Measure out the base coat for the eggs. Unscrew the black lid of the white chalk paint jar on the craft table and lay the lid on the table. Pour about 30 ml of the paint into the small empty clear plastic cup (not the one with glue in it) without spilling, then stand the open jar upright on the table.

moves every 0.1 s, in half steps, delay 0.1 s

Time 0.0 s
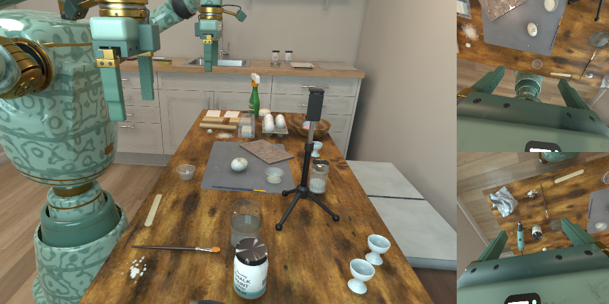C524 R460535361500600500509500600110e397506334 L485536470500600500491500400110e458490536

hold
R502500496498500499500 L498500499500506500500
R506502490494498500500 L497504497500516500500
R513506479489494500500 L495510491500532500500
R521510470484492498500 L492516488500550500500
R528516457477490497500 L488524482500570500500
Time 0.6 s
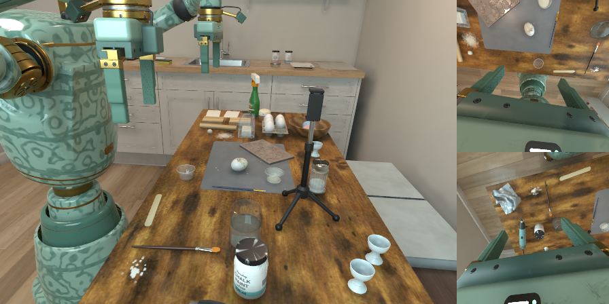C524 R462536357500600494506506600110e398506334 L485537469500600500474500403110e459492536

R534520447469486496500 L488528478500586500500
R538524438465480496500 L486532475500596500500
R541528430460474499500 L485534474500602500497e524564479
R542534429455470499500 L483534474500604500500e522570477
R542538429451466499500 L485534472498604499500
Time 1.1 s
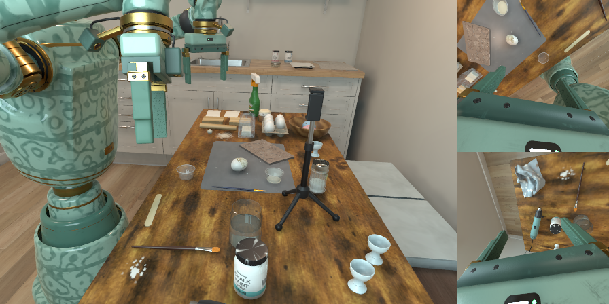C524 R473543342506594466490535593110e403509335 L481545462500600500411500454107e464505532

R541540432449460503500 L485534472498604499500
R541542437448456505500 L483534472501604498500
R539544447448452507500 L483534474501602498500e505546472
R539548453444448510500 L485534474500604500500e503538477
R535546467445448512500 L485534474500602500500e501532477
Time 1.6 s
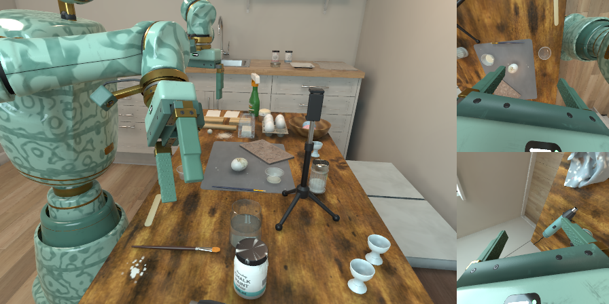C524 R484555326523571433457569558110e405520334 L477555455500600500411500546107e468520524

R534548479446446515500 L485536474500604500497e500534474
R533544494448446518500 L485532474500602500500e499534476
R528546505449444520500 L485532474498602499496e498536478
R525550519449444520500 L485534474498604499500e497534475
R523552529449444520500 L483534474499604497500e495532474
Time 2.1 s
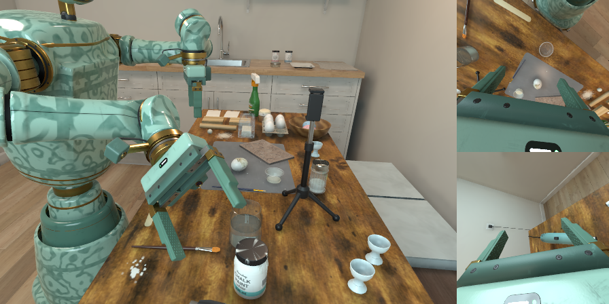C524 R493567323550541424432573495110e402528332 L474564448499600500486500599107e468529518

R516556539450444521500 L485534474499602497500e493534474
R512562550450442521500 L485534472500604500500e492536473
R506568559450444521500 L485534472500604500500e492532473
R500576565449444520500 L483534474498604499500e491532475
R493580571451446519500 L485532474498602499500e488534476
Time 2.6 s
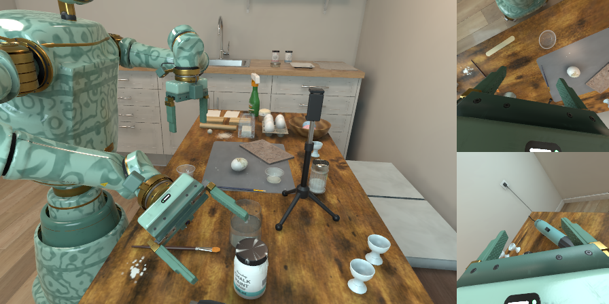C524 R496584335579522443440543433110e400534332 L470573441500600500573500569103e466538510

R490580572454450518500e506532507 L485532474498600499497e488532476
R488576566459454516500e502538505 L486530477500592500500e486532475
R485568559467460512500e504532506 L489524480501578498500e489524480
R486552544475470509500e504522506 L491516485498556499500e492516488
R489536532483480506500e500520504 L495512491498538499500e492516493
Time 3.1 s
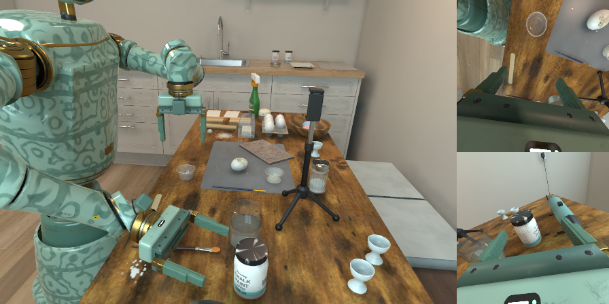C524 R493603352594517471470507405110e402542333 L466581435500600500600500495100e463546504

R494520519490488503500e497512501 L497506497500520500500
Re497508501
R499502502
hold
hold
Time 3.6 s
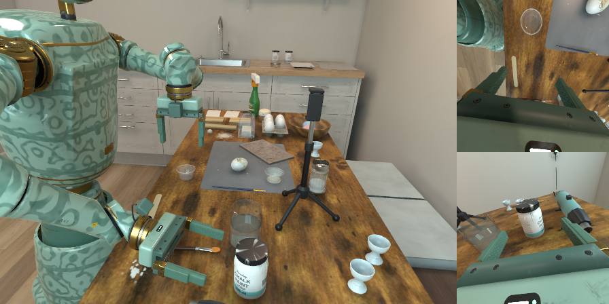C524 R492607355596517477477500403110e402545334 L466582434500600500598500482100e462548503

hold
R511504500499500502497
R524510499499500502490
R546516497
R561522494500500500494
R570522492
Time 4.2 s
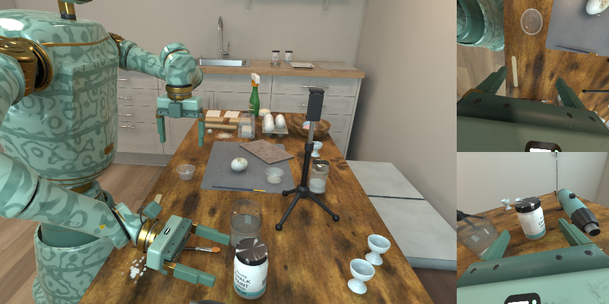C524 R498609354596517477477500403100e406546336 L466582434500600500598500482100e462548503

R567518489502502501496e551512527
R559512487
R550508488500500500500
R534502490
R517502494
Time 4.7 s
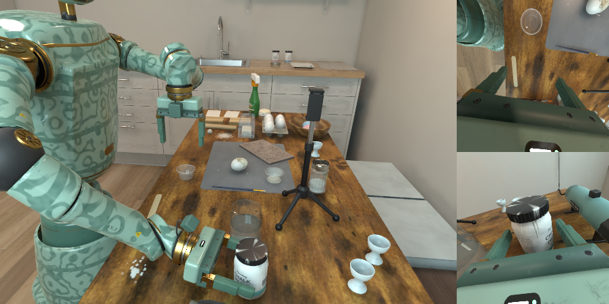C524 R515614352596517477477500403090e418550343 L466582434500600500598500482100e462548503

R507500499
R502500501500500500497
R500498500500500500497
R498498499500500500460
R498498499500500500460
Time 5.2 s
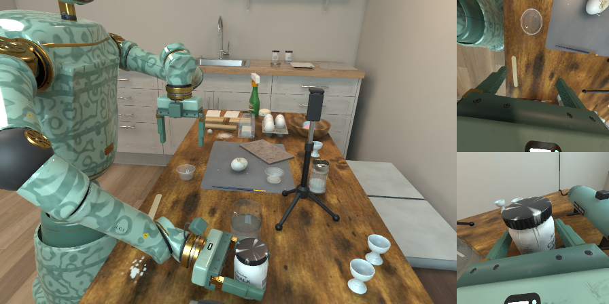C524 R517614351596517477477500403087e419551344 L466582434500600500598500482100e462548503

R499498502500500500460
R500498500500500500490
R500498500500500500490
R498498499500500500490
hold
hold
R499498502
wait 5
R497496501
hold
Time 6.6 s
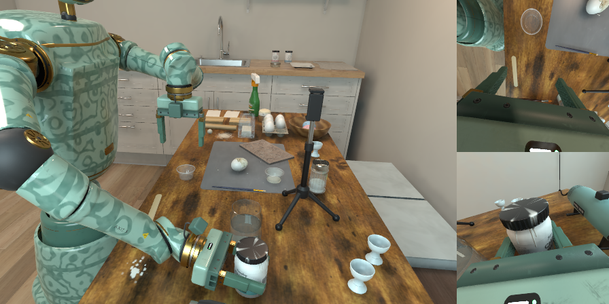C524 R517614351596517477477500403062e419551344 L466582434500600500598500482100e462548503

hold
hold
R497492501
R492484503
R478476511500498500500
R463472517500496500500
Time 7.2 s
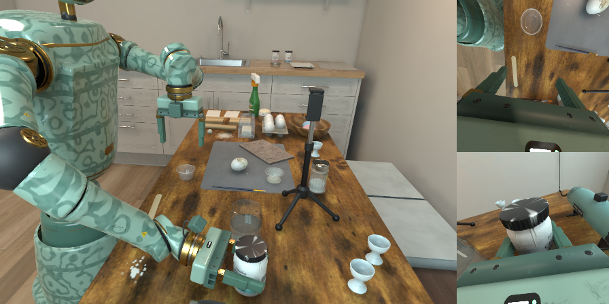C524 R516613351596517477477500403062e418550343 L466582434500600500598500482100e462548503

R442472526500492500500
R427476537500488500500e453478472
R418482549500486500500e452480474
R422486559499482497500
R432492576499478497500
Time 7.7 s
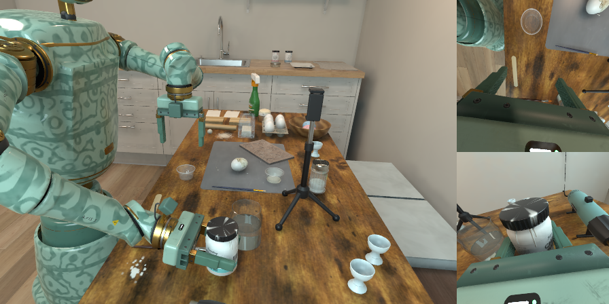C524 R501607359597518485484500401062e408544336 L466582434500600500598500482100e462548503

R445496592500474500500
R458498608500470500500
R466500616500466500500
R469504623500466500500
R469504623501466498500
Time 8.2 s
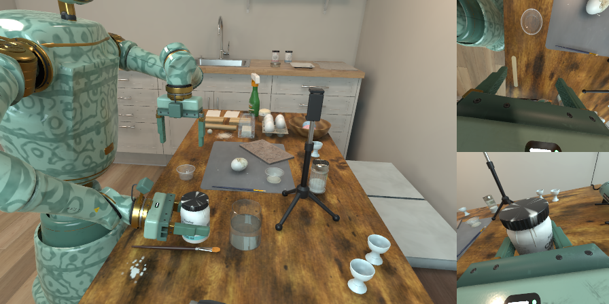C524 R487606384598518508508500400062e404546335 L466582434500600500598500482100e462548503

R467502625500466500500
R467502623500466500500
R467504623500466500500
R467502623500466500500
R469502613500468500500
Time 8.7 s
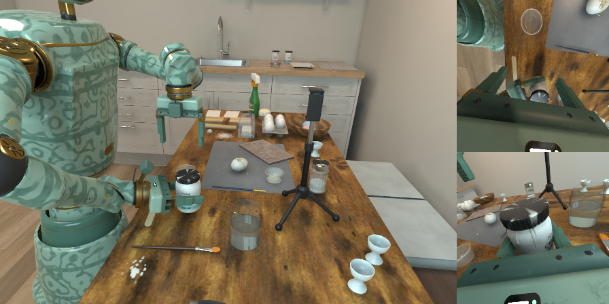C524 R478607415592517536537500407062e412552340 L466582434500600500598500482100e462548503

R472502596500472500500
R477502573500480500500
R486500546500486500500
R493498523
hold
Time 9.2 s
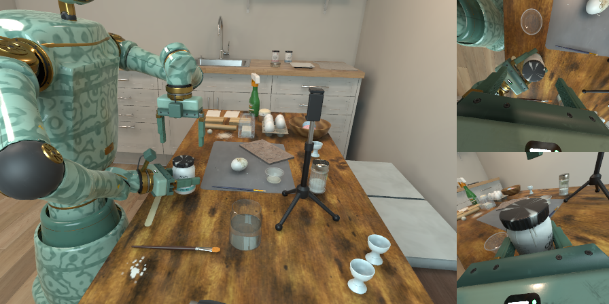C524 R472608437582517555556500417062e420557347 L466582434500600500598500482100e462548503

hold
hold
L499510497500500500496
L500522494500500500489
L503536493
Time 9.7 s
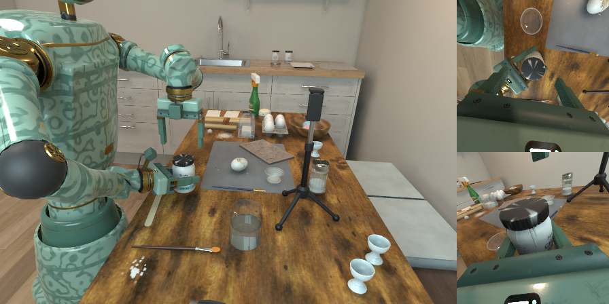C524 R472608438581517556557500418062e421557347 L466584433500600500598500482089e462549503

L504546491
L503546493
L502536496
L501526498
L498516499498500499500
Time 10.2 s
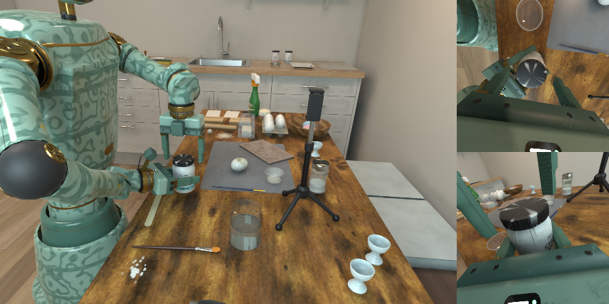C524 R472608438581517556557500418062e421557347 L467594432499600501598501482089e458557501

hold
hold
L499500502
L499500502500500500460
L500500500500500500460
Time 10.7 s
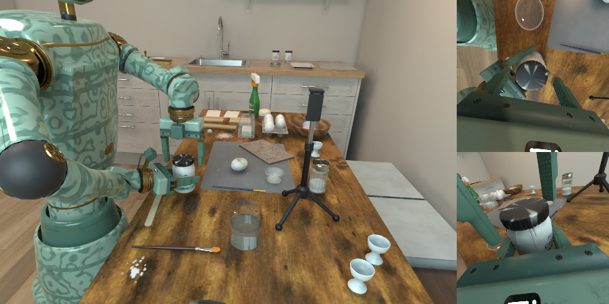C524 R472608438581517556557500418062e421557347 L467596432500600500598500482089e457559501

L500498500500500500460
L502498501501500498490
L502498501501500498490
L502498501501500498490
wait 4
L502498501499490497500
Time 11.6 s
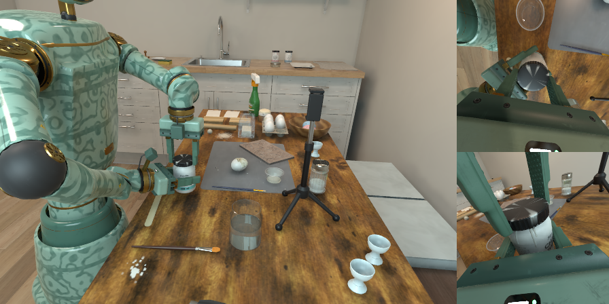C524 R472608438581517556556501417062e421557347 L466596432499600500598501482058e457559501

L502498501499478497500
L503498499501458498500
L503496499501436498500e506488500
L503496499501412498500
L503496499500396500500
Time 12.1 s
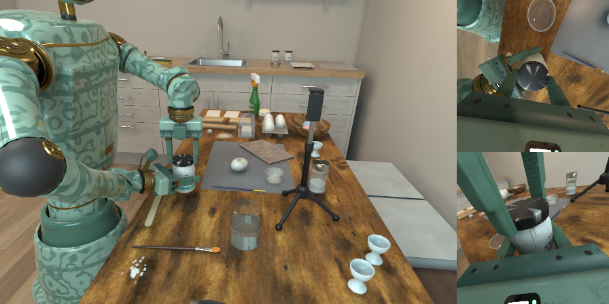C524 R472607438579517559560501420062e421556347 L466596432499600500599501511058e458558502

L503496499500388500500
L500496500500386500500
L498496499500386500500e509472504
L498496499500388500500
L496496498500386500500
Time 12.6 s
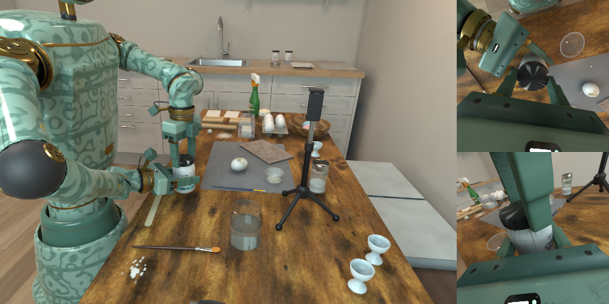C524 R472607438581517556557501418062e421557347 L467596432500600500552500585058e461551503

L496496498500386500500
L497496497500388500500
L497496497499388502500
L497496497499388502500e504474500
L497496497497388501500
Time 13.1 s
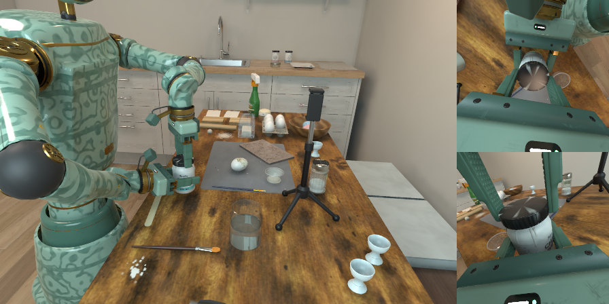C524 R472608438581517556556501417062e420557347 L467596432500600501445500584058e464542504

L497496497498386499500
L498496495500388500500
L498496495497386501500
L498496495497386501500
L500496496498388499500
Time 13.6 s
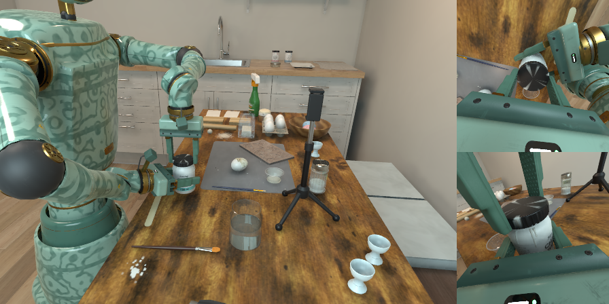C524 R472608437581517556556501417062e420557347 L467596432500600501400500496058e465534504

L500496496498386499500
L500496496498388499500
L500496496498386499500
L500496496498386499500
L502496496498388499500
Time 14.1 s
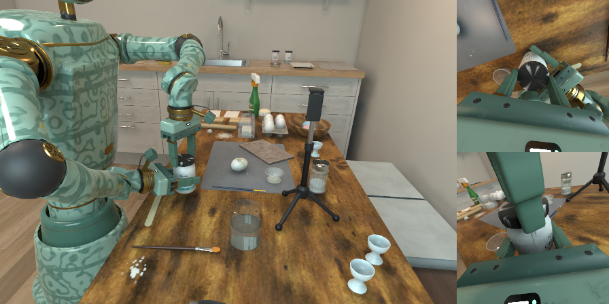C524 R472608438581517556556501417062e420557347 L466595432500600501452501412058e464525502

L502496496498388499500
L502496496499394497500
L501494498501412498500
L501492498500436500500
L503490499498464499500
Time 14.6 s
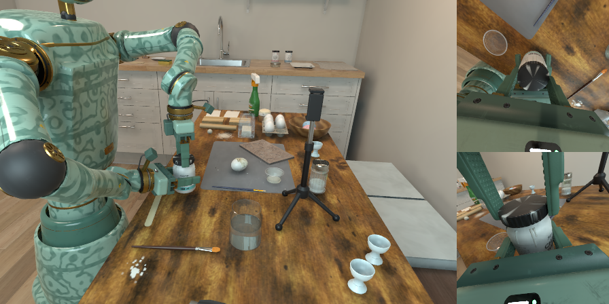C524 R472608438581517556556501417062e421557347 L466595432499600501539501408058e462515500

L501492498499486497500
L501492498
hold
hold
hold
L499488502
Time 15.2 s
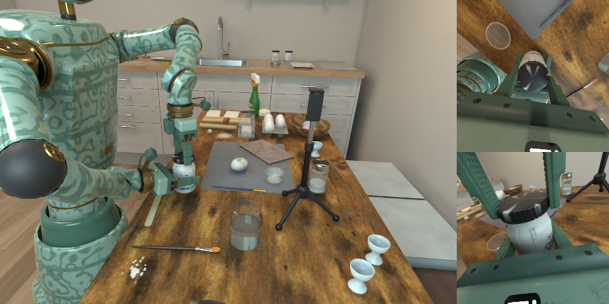C524 R472607438581517556556501417062e421557347 L467594432500600500550500413058e462513499

L498480506
L492476525500508500500e508488529
L484476545500514500500
L477480566500518500500
L474484576499520502500
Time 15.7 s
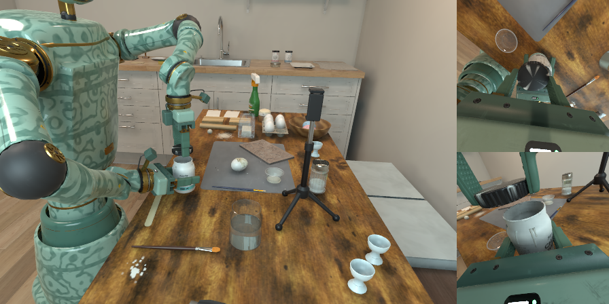C524 R472608438581517556557500418062e421557347 L465589437501600500546499411058e463510505

L478490564501518503500
L485496543502514501500
L491500522
hold
L499498502
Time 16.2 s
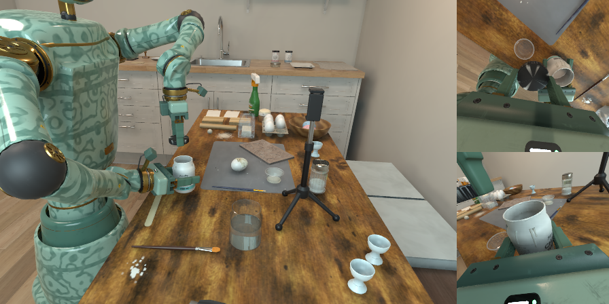C524 R472608438581517556557500418062e421557347 L461587450500600499534499406058e465506518

hold
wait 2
R502496505 L498500514
R504490512 L498500532
R508484527496498498500 L496508559
R514480540493496495500 L494520578
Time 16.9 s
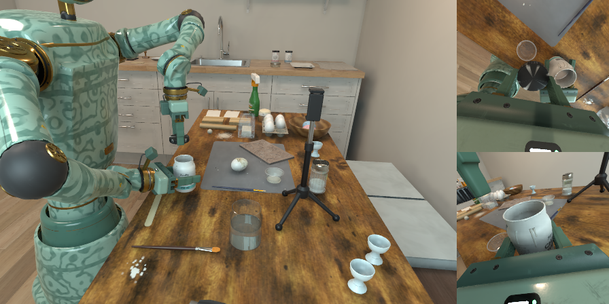C524 R472607439581517556557500418062e421557348 L461587453500600500534500406058e465506521

R522478552485494490500 L495538587
R525480560476492484500 L494554588
R520482556469490476500 L494564590
R513486542466492473500 L494566590
R505488524464496472500e533490531 L493566586
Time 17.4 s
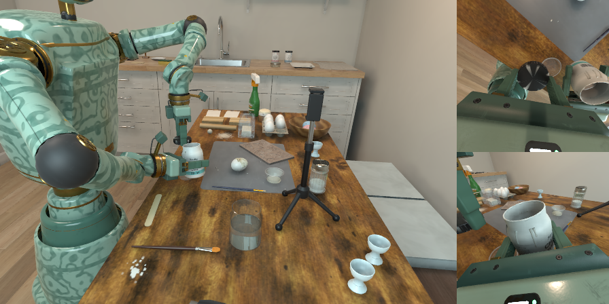C524 R478602452580517558560479423062e431557357 L459599475500600499534499406058e465511540

R499492513466498473500 L495566576
R496494505466500473500 L497568555
R497494503467500474500 L498566532
R497496501466500473500 L498558514
R498498499466500473500 L498546504
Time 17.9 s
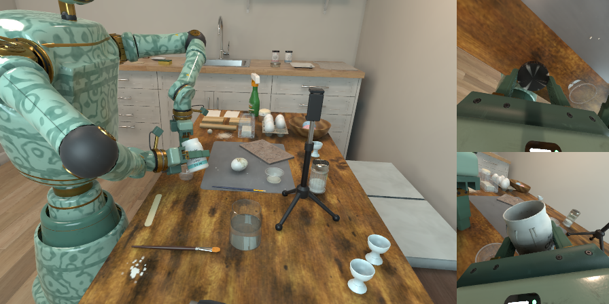C524 R478600456582514555552442437062e437556363 L458617492500600500534500406058e463524554

R498500499469500475500 L500528500
R500500500472500478500 L500514500500500500524
R500500500480500485500
R500500500487500490500 L498498499
L498482499
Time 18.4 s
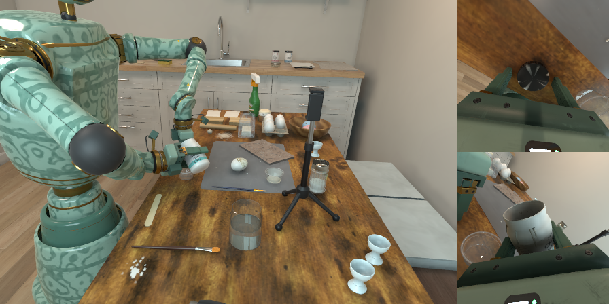C524 R478601456585510552537419455062e439556366 L458623493500600500534500406082e464529553

L498456499
R498498499 L500424500
L499396502
L497384501
L497386501
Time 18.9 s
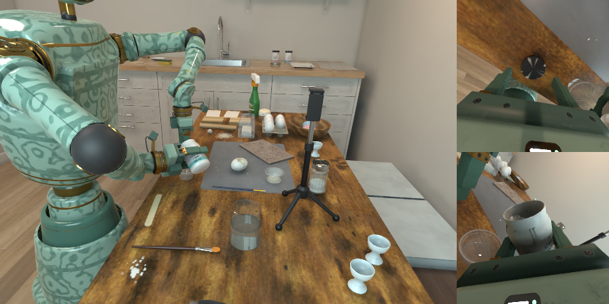C524 R478601456585510552535417457062e439556366 L458609493500600500534500406082e462519556

L498410499e479446513
L498438499e485464509
L498470499
hold
hold
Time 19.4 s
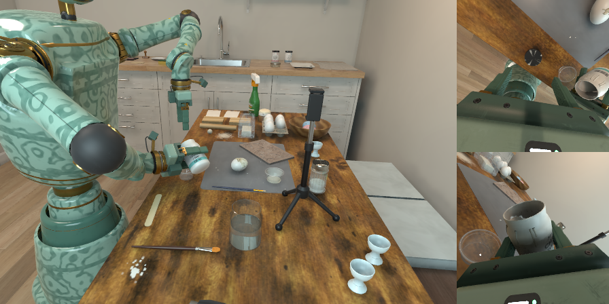C524 R478601456585510552535417457062e439556366 L458589493500600500534500406082e457505559

hold
hold
hold
hold
hold
